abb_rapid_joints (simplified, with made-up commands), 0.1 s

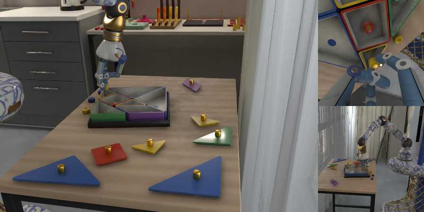R joints 3 47 42 96 -29 61 -143, 457 207 73, -20 -3 -98, -96 -19 20, 27, tips 0 26 109, 17 9 147, -17 9 147. Torso joints 487. Base. Camera 830 -704 409, -20 90 -40, 98 20 -3
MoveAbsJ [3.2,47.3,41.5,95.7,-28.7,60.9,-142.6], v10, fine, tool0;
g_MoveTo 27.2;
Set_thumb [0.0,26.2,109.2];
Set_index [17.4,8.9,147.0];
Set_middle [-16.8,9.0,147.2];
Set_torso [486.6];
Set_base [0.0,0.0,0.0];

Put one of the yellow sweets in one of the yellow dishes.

MoveAbsJ [2.9,48.1,41.1,95.7,-29.2,60.1,-142.4], v40, fine, tool0;
g_MoveTo 12.7;
Set_thumb [0.0,26.0,109.2];
Set_index [10.1,7.8,144.6];
Set_middle [-9.6,8.0,145.4];
